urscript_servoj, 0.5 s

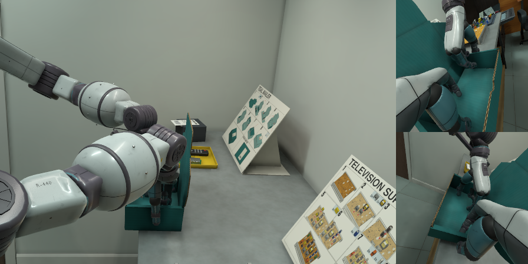R joints 58 40 -58 95 69 -67 -23, 656 -123 863, -8 -14 -99, 40 90 -16, 8, tips 18 38 152, 26 72 151, 8 60 83. L joints 62 36 -69 94 62 -50 -4, 680 27 842, -2 -2 -100, -57 82 -1, 37, tips 21 -19 153, 21 -98 154, 9 -54 91. Torso joints 543. Base. Camera 461 -1100 1439, 27 91 -31, 96 -26 8
servoj([1.0133, 0.6976, -1.0096, 1.6620, 1.2014, -1.1708, -0.3996]) # right
rq_move(239) # right
set_thumb([0.018, 0.038, 0.152]) # right
set_index([0.026, 0.072, 0.151]) # right
set_middle([0.008, 0.060, 0.083]) # right
servoj([1.0908, 0.6314, -1.2074, 1.6330, 1.0881, -0.8713, -0.0748]) # left
rq_move(175) # left
set_thumb([0.021, -0.019, 0.153]) # left
set_index([0.021, -0.098, 0.154]) # left
set_middle([0.009, -0.054, 0.091]) # left
set_torso([0.543])
set_base([0.000, 0.000, 0.0000])

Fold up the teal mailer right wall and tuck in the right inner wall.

servoj([0.9004, 0.7625, -0.9039, 1.6935, 1.3396, -0.9614, -0.5507]) # right
rq_move(226) # right
set_thumb([0.020, 0.034, 0.153]) # right
set_index([0.024, 0.080, 0.154]) # right
set_middle([0.008, 0.055, 0.090]) # right
servoj([1.0898, 0.6206, -1.2203, 1.6121, 1.0838, -0.8814, -0.0821]) # left
rq_move(174) # left
set_thumb([0.022, -0.018, 0.153]) # left
set_index([0.022, -0.098, 0.154]) # left
set_torso([0.541])
set_base([0.000, 0.000, 0.0005])
